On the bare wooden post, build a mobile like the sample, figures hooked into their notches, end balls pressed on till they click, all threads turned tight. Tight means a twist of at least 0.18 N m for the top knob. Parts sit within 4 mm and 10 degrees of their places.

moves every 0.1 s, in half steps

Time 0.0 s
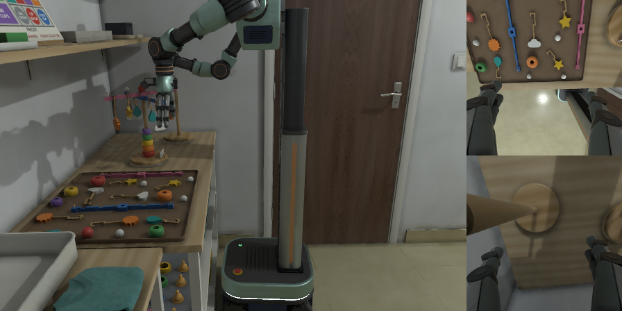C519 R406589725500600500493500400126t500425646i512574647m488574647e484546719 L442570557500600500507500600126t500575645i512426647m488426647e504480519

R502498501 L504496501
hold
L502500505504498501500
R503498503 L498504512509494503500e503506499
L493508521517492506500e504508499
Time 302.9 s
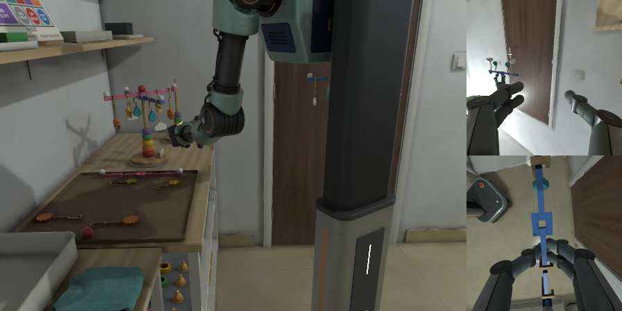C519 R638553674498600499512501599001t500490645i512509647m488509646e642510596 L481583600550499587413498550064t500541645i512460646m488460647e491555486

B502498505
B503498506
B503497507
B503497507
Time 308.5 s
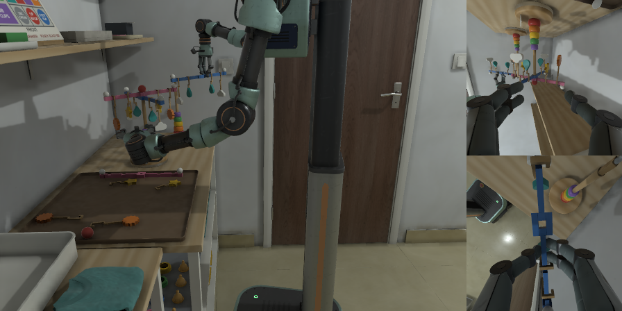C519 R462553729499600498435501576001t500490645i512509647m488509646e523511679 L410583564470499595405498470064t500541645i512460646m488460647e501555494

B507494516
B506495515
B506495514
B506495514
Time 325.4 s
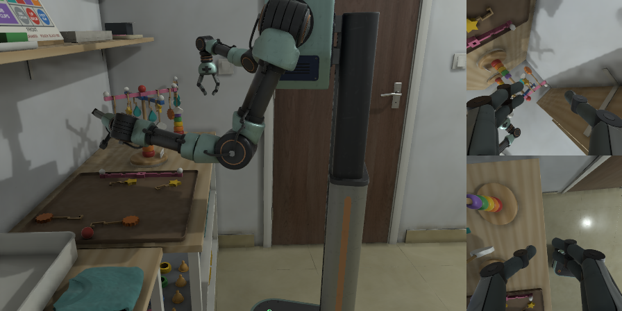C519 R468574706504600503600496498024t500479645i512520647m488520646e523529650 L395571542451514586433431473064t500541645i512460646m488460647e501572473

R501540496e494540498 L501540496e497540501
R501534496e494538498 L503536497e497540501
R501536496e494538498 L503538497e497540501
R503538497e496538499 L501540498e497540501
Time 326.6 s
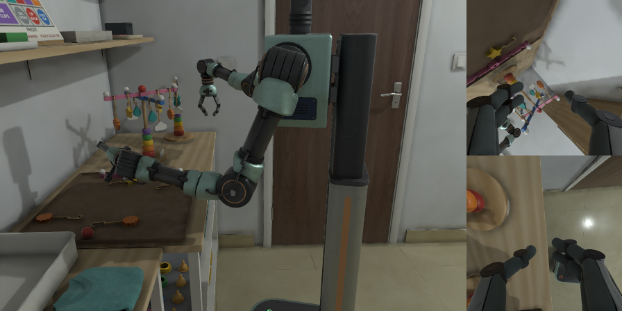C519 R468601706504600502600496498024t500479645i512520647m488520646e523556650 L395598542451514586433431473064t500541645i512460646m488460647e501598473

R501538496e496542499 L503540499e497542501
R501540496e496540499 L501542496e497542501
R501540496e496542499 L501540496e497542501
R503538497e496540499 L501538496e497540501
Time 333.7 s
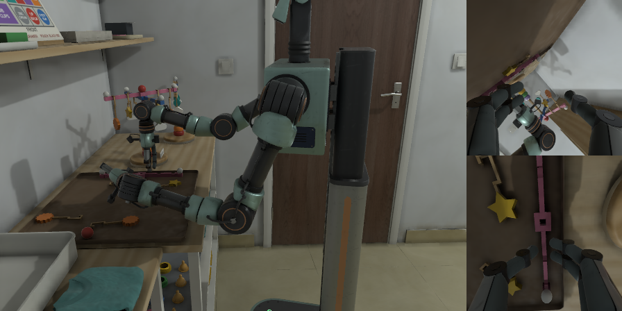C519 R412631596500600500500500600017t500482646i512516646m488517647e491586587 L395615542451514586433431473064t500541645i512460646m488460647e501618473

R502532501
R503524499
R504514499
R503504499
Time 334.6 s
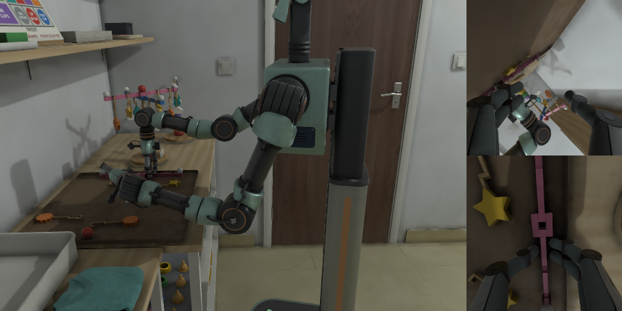C519 R412637596500600500500500600013t500484646i512515647m488515647e491588587 L395615542451514586433431473064t500541645i512460646m488460647e501618473

Rt500505500i500495500m500495500
Rt500505500i500494500m500495500
Rt500505500i500494500m500495500
Rt500501500i500494500m500495500
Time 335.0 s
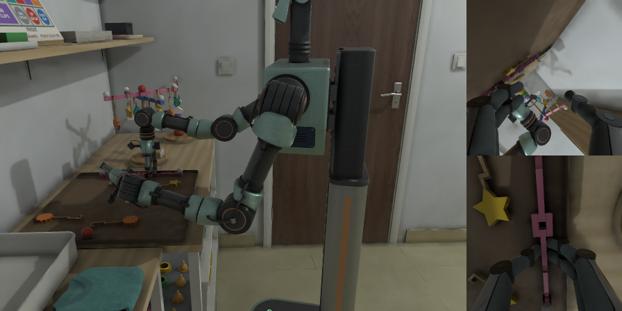C519 R412636596500600500500500600005t500488646i512510648m488510647e491588587 L395615542451514586433431473064t500541645i512460646m488460647e501618473

Rt500506497i500496498m500496498
Rt500516492i500489494m500489494
Rt500525486i500483491m500483491
Rt500526485i500481490m500481490
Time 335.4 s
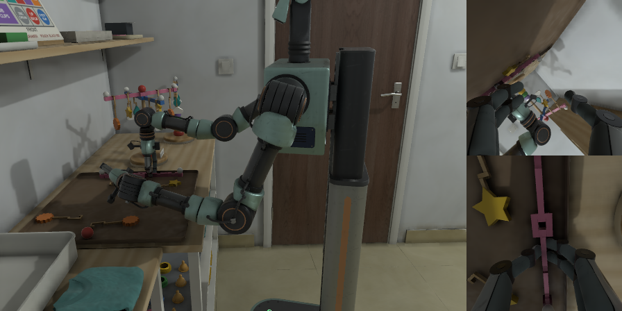C519 R412637596500600500500500600002t500490645i512509646m488509646e491588587 L395615542451514586433431473064t500541645i512460646m488460647e501618473

R503496499 L511496500497502503500
R503492499 L529492497494502506500
R502480501502500501500 L558490491492502510500
R504466501i500480490 L593486484491502514500
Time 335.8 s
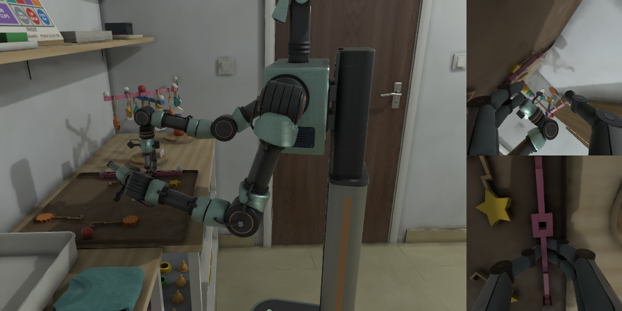C519 R412634596500600500500500600001t500490645i512509646m488509646e491587587 L404614541451515586436427477064t500541645i512460646m488460647e506620472

R504452499 L619486474
R504442499 L628490467503498503500
R503446499 L630498463510496495500
R502462501 L623506463510498489500
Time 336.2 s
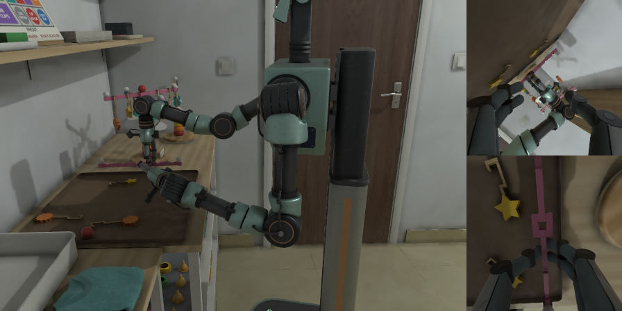C519 R412624596499600501500499600001t500490645i512509646m488509646e490585587 L431612534449514585437427474064t500541645i512460646m488460647e531623464

R502478501 L606512469508500488500
R502490501 L572510481505502493500
L539508490501502496500
L516504497501502498500
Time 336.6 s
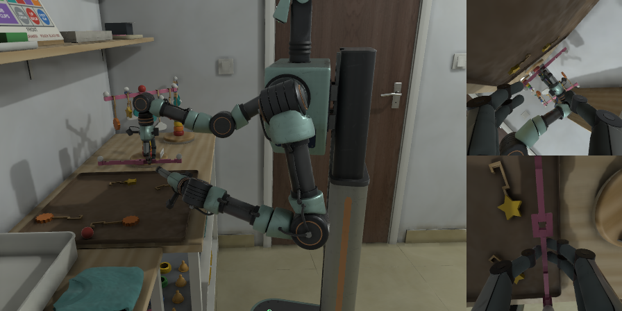C519 R412622596500600501500499600001t500490645i512509646m488509646e489584587 L444615530450514586433431473064t500541645i512460646m488460647e548620456

hold
hold
hold
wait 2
L501498503
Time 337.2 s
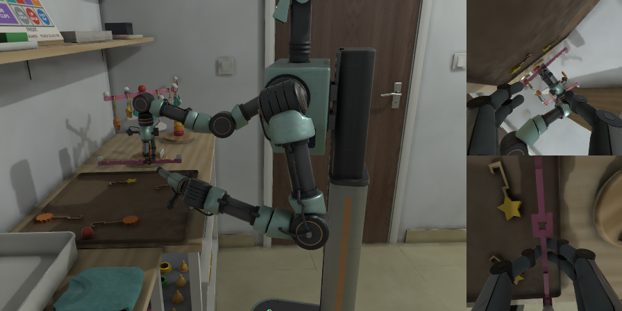C519 R412622596500600501500499600001t500490645i512509646m488509646e489584587 L444615530451514586433431473064t500541645i512460646m488460647e548620456

hold
hold
hold
B497501500
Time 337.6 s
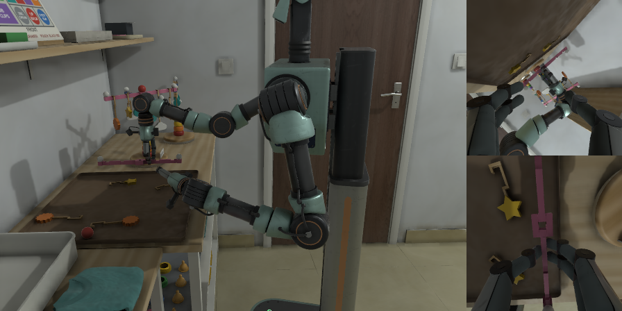C519 R412622596500600501500499600001t500490645i512509646m488509646e489584587 L444615530451514586433431473064t500541645i512460646m488460647e548620457

B489505500
B476511500
B464517500
B454521500
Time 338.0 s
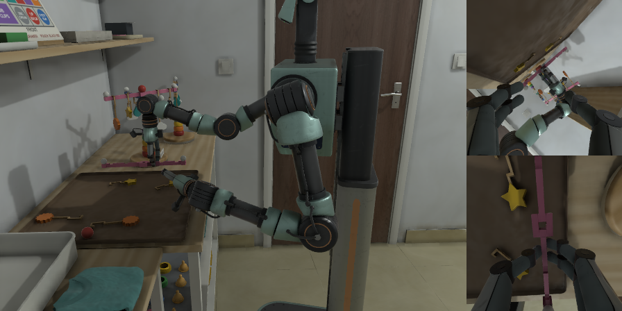C519 R419623591500600500500500600001t500490645i512509646m488509646e497585581 L451615525451514586433431473064t500541645i512460646m488460647e556620451

B447524499
B444525499
B442526500
L499500502 B445525500
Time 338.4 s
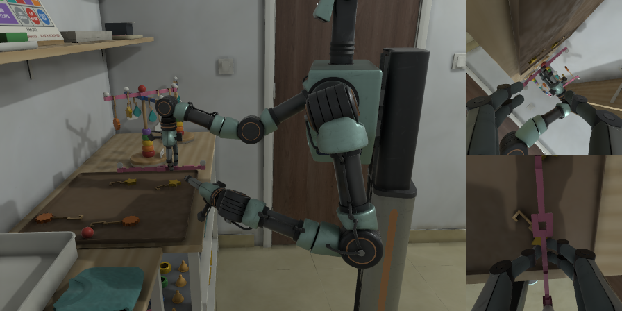C519 R441622574500600501501499600001t500490645i512509646m488509646e517584565 L472614508451514586433431473064t500541645i512460646m488460647e576620434

B451522500
B457519500
B467515500
B479510499
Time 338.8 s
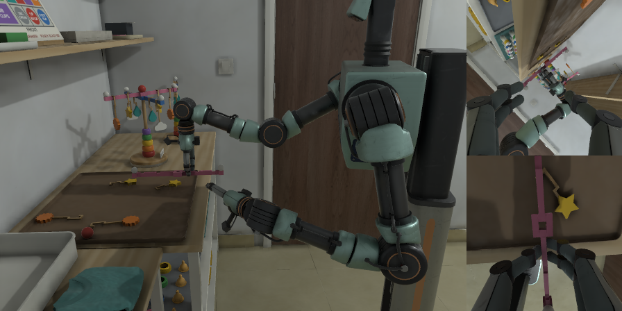C519 R457622561499600501501499600001t500490645i512509646m488509646e533584552 L489614495451513586433431473064t500541645i512460646m488460647e592620422

B491504499
B501501495
B508502486
B513505473
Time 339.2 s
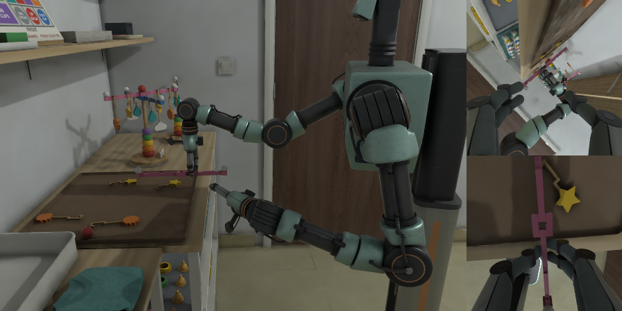C519 R459622563500600501503499600001t500490645i512509646m488509646e535584552 L489615496453514587432431474064t500541645i512460646m488460647e591620421

B518508462
B523510451
B528512443
B532512434
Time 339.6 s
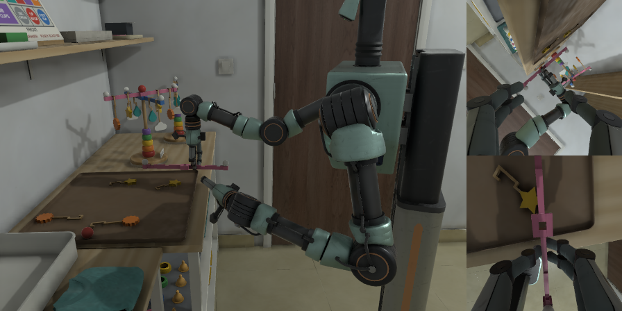C519 R461622580500600501516499599001t500490645i512509646m488509646e535584560 L481615511465514593429431483064t500541645i512460646m488460647e572620422

B535513428
B536513426
B537514422
B538514420
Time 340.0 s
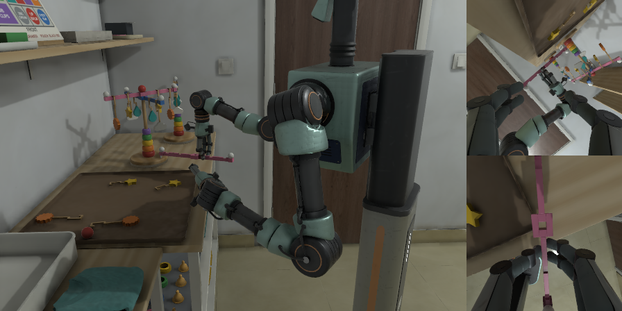C519 R468622610500600501538499593001t500490645i512509646m488509646e536584573 L473615537487514598427431500064t500541645i512460646m488460647e542620431

B537513423
B537513424
B535513429
Rt500524487i500480489 B531512435
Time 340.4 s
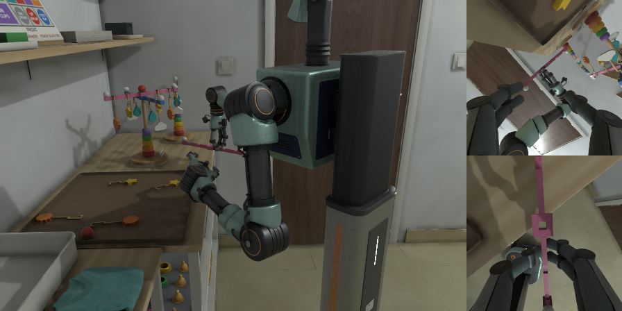C519 R482622637500600500557500582001t500490645i512509646m488509646e540584586 L471615565509514599429431516064t500541645i512460646m488460647e514620445

B528511441
B523509451
B518507462
B513505473
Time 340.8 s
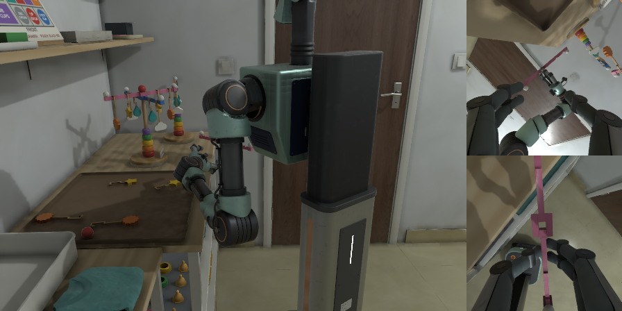C519 R495622653500600500569500572001t500490645i512509646m488509646e545584593 L473615584524514596432431526064t500541645i512460646m488460647e498620459

B508503484
hold
hold
hold
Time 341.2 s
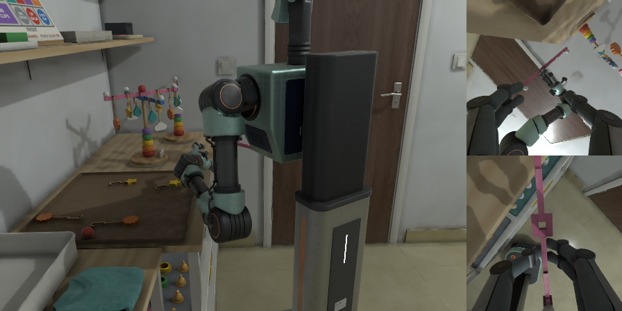C519 R498622656500600501571500570001t500490645i512509646m488509646e546584595 L474615587526514595433431528064t500541645i512460646m488460647e495620462

hold
hold
L504492512501504509500t500497500i500503500m500503500
L510480527502512520500t500489500i500511500m500511500
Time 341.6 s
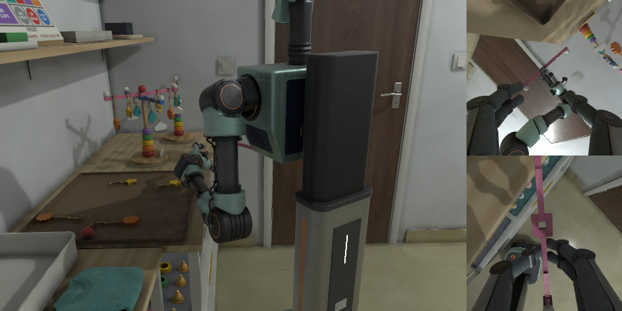C519 R498622656500600501571499570001t500490645i512509646m488509646e546584595 L474614588527514595435430529063t500541645i512460646m488460647e495621463

L514462550502522537500t500488500i500512500m500512500
L515444565502528554500t500488500i500512500m500512500
L512428568503532563500t500488500i500512500m500512500
L508418562505536565500t500489500i500512500m500512500
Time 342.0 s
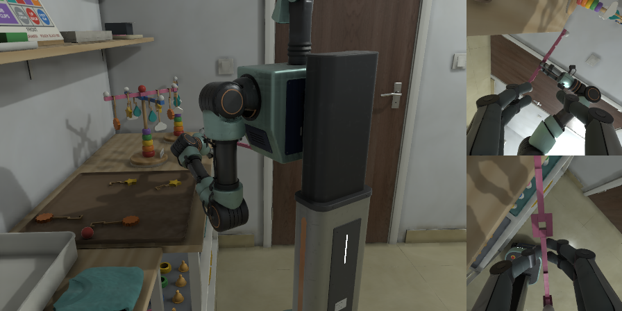C519 R498622656500600501571499570001t500490645i512509646m488509646e546584595 L477604601538524589470412536035t500526645i512474647m488474647e493623487

L499414544503536565500t500497499i500502499m500502499
L489408530504536567500t500494499i500505499m500505499
L470416513501536568500t500499500i500501500m500501500
L450428497497534569500t500496500i500504500m500504500
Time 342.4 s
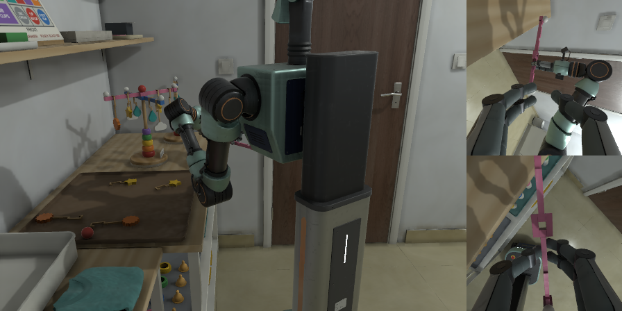C519 R498622656500600501571499570001t500490645i512509646m488509646e546584595 L474586608544543579525410535021t500519645i512481646m488481646e479617514

L422450481491528562500t500495498i500505499m500505499
L400474471484522552500t500500501i500499500m500500501
L392502464481510536500t500498500i500501500m500502500
L389518461478502526500t500503501i500498501m500499500
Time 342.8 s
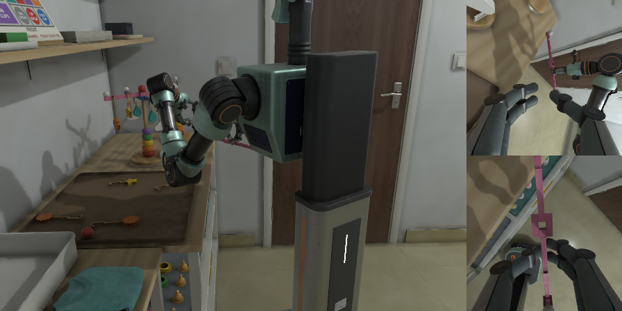C519 R498622656500600501571499570001t500490645i512509646m488509646e546584595 L454581602535566566562431537017t500517645i512482646m488483647e455605520

L390532457478496515500t500501501i500501501
L395540455478492509500
L396546451477486505500i500501500
L401548449478484503500m500500501
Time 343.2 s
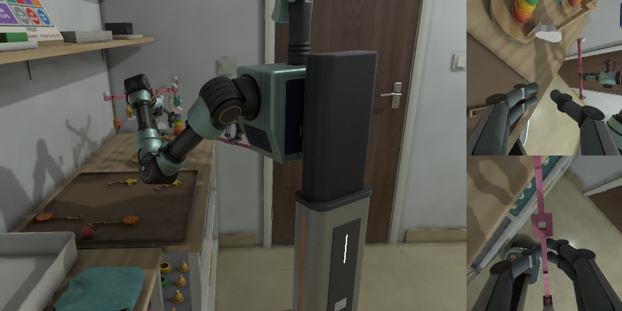C519 R498622656500600501571499570001t500490645i512509646m488509646e546584595 L430590593526579555565443551018t500518646i512483647m488483646e439599508

L405548445478482503500
L405550439477480500500
L410548437479478499500
L412548431479476499500
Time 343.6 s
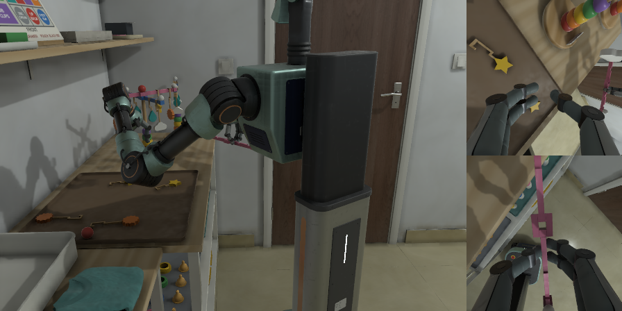C519 R498622656500600501571499570001t500490645i512509646m488509646e546584595 L409601580519587545556453568018t500518646i512483646m488483647e431594496

L417548429478476501500
L418546425478476501500
L422542420481476500500
L422540413480476502500
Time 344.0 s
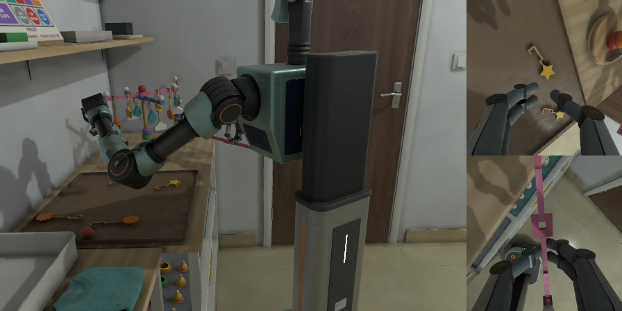C519 R498622656500600501571499570001t500490645i512509646m488509646e546584595 L391612563513593534542464583018t500518646i512483646m488483647e426589484

L427538411480476502500
L427538405478474501500
L434532405478474501500
L435528401480474503500
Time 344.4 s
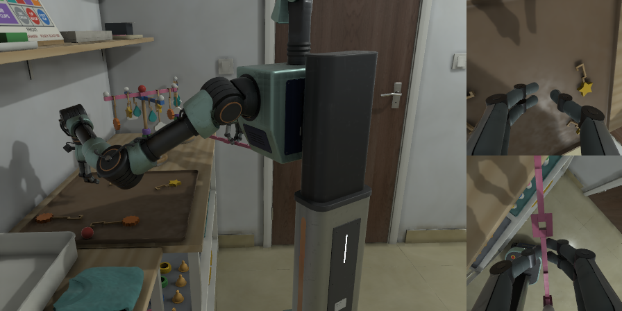C519 R498622656500600501571499570001t500490645i512509646m488509646e546584595 L375620543508597521526478594018t500518646i512483646m488483647e423584475

L438526398479474505500
L443522395479474505500
L449516397482476504500
L454512401482478504500
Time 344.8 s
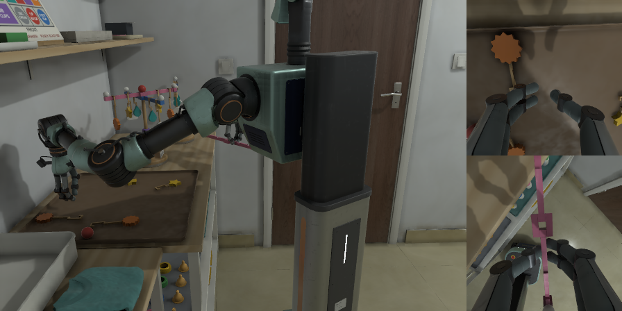C519 R498622656500600501571499570001t500490645i512509646m488509646e546584595 L362626521503600508508492599018t500518646i512483646m488483647e422578466

L469506426486484504500
L482502454490490503500
L493498478
L502498494
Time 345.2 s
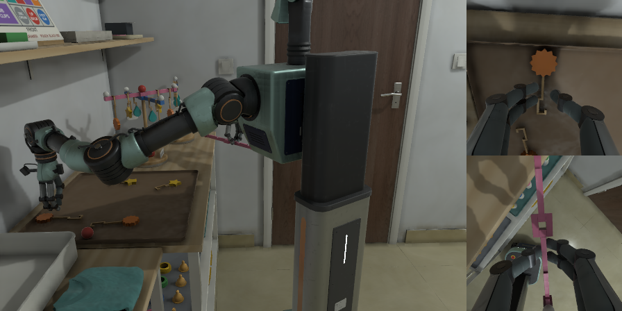C519 R498622656500600501571499570001t500490645i512509646m488509646e546584595 L356627509501600500499500600018t500518646i512483646m488483647e421575463

hold
hold
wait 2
L504496499
L506496500
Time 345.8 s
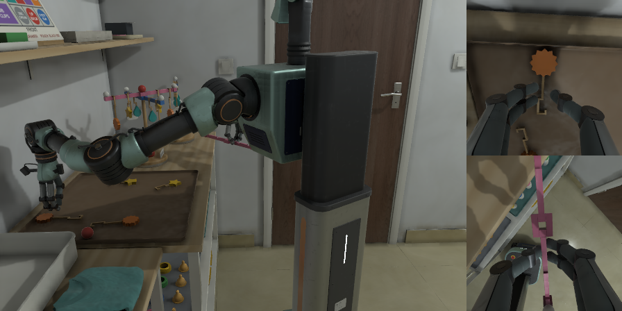C519 R498622656500600501571499570001t500490645i512509646m488509646e546584595 L356627509500600500499500600018t500518646i512483646m488483647e421575463

hold
hold
hold
L505502498
L506510496499498502500
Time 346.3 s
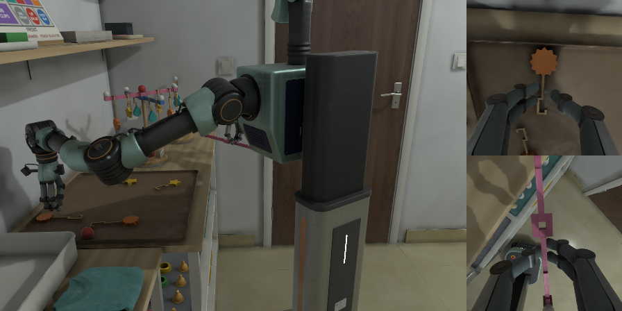C519 R498622656500600501571499570001t500490645i512509646m488509646e546584595 L357628509500600500499500600018t500518646i512483646m488483647e421575463

L508522494
L508528494
L508530496
L505526498
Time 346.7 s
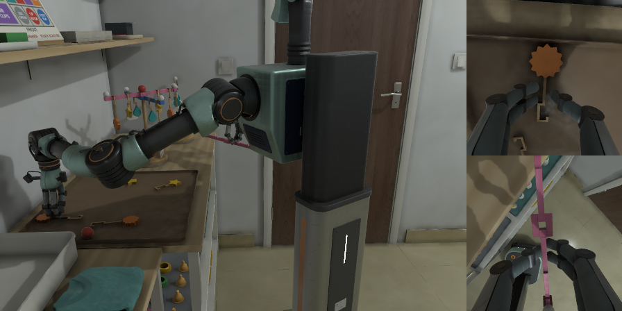C519 R498622656500600501571499570001t500490645i512509646m488509646e546584595 L358634509500600500498500600018t500518646i512483646m488483647e423577462

L504520499
L503510499
L503502499
hold
hold
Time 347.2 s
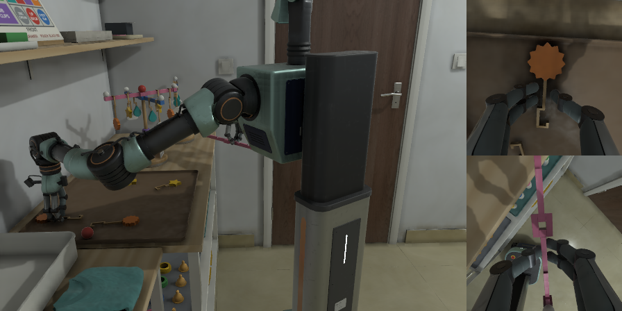C519 R498622656500600501571499570001t500490645i512509646m488509646e546584595 L358637509500600500498500600018t500518646i512483646m488483647e423578462

Lt500495499i500504500m500505499
Lt500494499i500505500m500506499
Lt500494500m500506500
Lt500495500i500505500m500505500
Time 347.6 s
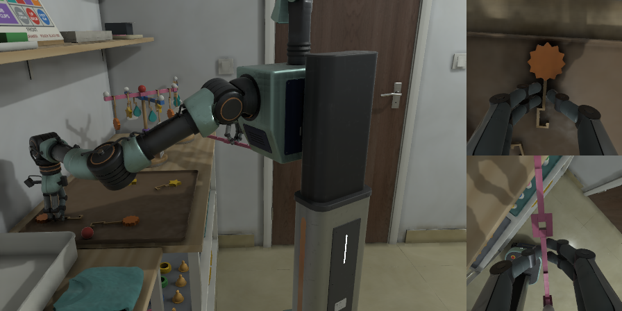C519 R498622656500600501571499570001t500490645i512509646m488509646e546584595 L358637509500600500498500600007t500512645i512488647m488488647e423578462

Lt500496500i500505500m500504500
Lt500495500i500505500m500505500
Lt500499500i500505500m500505500
Lt500498499i500502499m500502499
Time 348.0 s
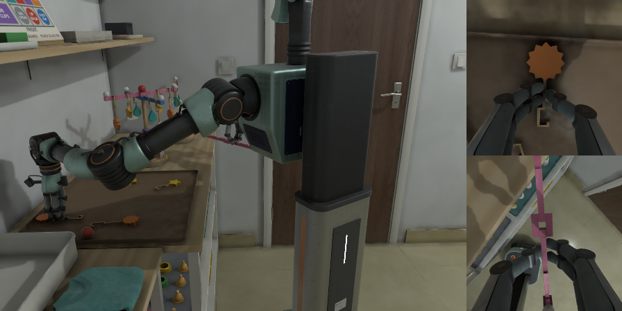C519 R498622656500600501571499570001t500490645i512509646m488509646e546584595 L358636509500600500498500600002t500510646i512491647m488492647e423578462

Lt500494497i500504498m500503498
Lt500490495i500505497m500505497
hold
L508496496i500506497m500507497
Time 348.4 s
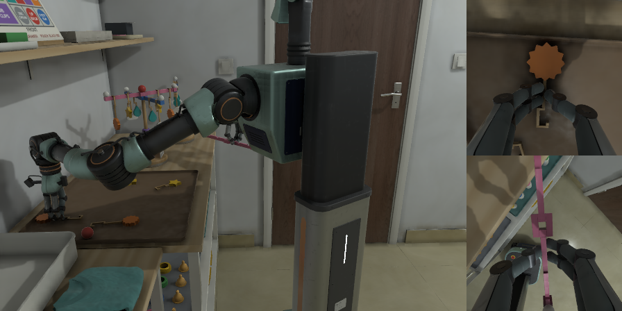C519 R498622656500600501571499570001t500490645i512509646m488509646e546584595 L358637509500600500498500600000t500509645i512491647m488491647e423578462

L513496494i500507497
L518496491
L525496490t500492497
L524496492
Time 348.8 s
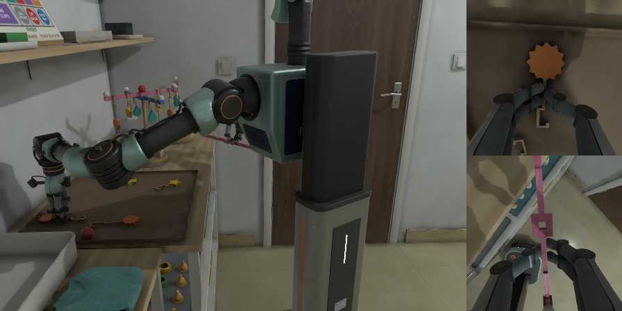C519 R498622656500600501571499570001t500490645i512509646m488509646e546584595 L361637507500600500499500600000t500509645i512491646m488492646e424575457

L519496494
hold
R503498499 L505498498
hold
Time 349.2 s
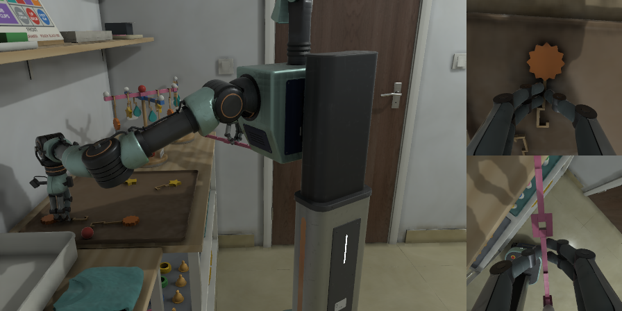C519 R498622656500600501571499570001t500490645i512509646m488509646e546584595 L363637507500600500498500600000t500509645i512491646m488492646e424573455

hold
hold
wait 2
L501496496
hold
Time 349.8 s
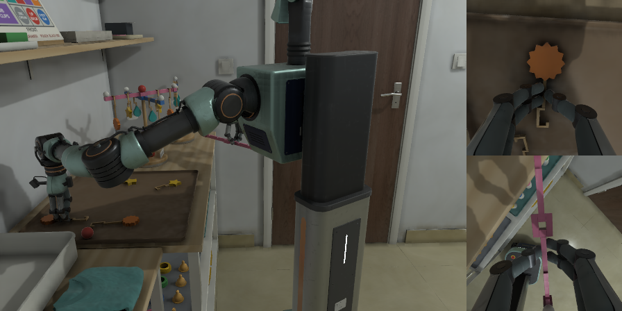C519 R498622656500600501571499570001t500490645i512509646m488509646e546584595 L363636507500600500499500600000t500509645i512491646m488492646e424573455

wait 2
Lt500496498i500503499m500503499
Lt500501500i500501500m500501500
Lt500502500i500498500m500498500
Lt500502500i500497500m500497500
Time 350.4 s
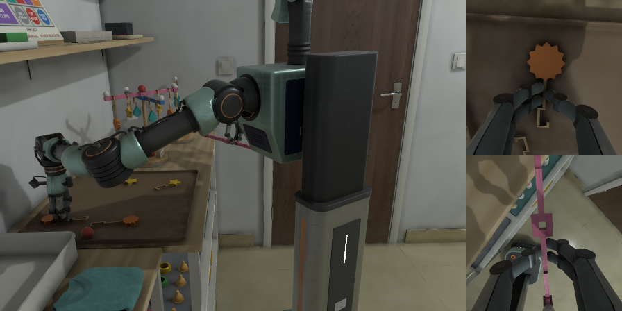C519 R498622656500600501571499570001t500490645i512509646m488509646e546584595 L363636506500600500498500600003t500511646i512491647m488491647e424573455

Lt500503500i500496500m500496500
Lt500507500i500494500m500493500
hold
Li500496500
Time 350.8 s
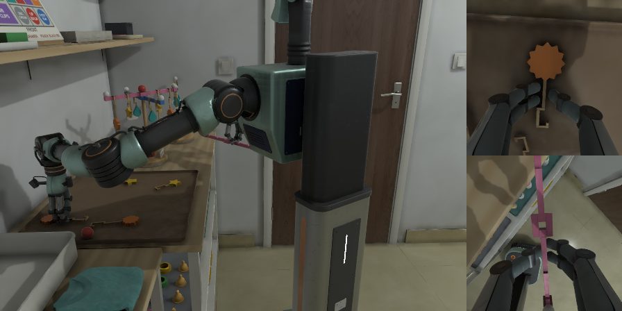C519 R498622656500600501571499570001t500490645i512509646m488509646e546584595 L363636506500600500498500600014t500516646i512485647m488485647e424573455

hold
hold
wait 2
L504488499t500508500i500492500m500492500
L504476499500498500500t500517500i500483500m500484500
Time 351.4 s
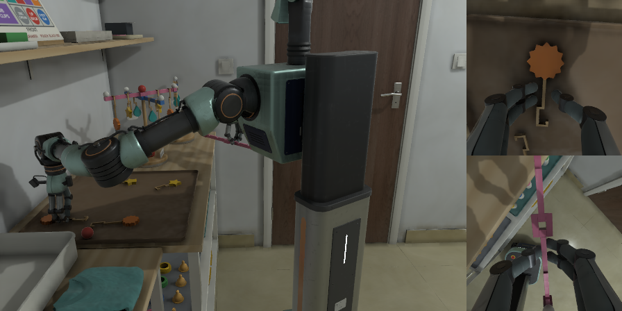C519 R498622656500600501571499570001t500490645i512509646m488509646e546584595 L363635507500600500498500600026t500522646i512479647m488479647e423573454

L500458500500496500500t500522500i500478500m500478500
L496442501498494499500t500516500
L483438507497492501500
L469448510497492503500
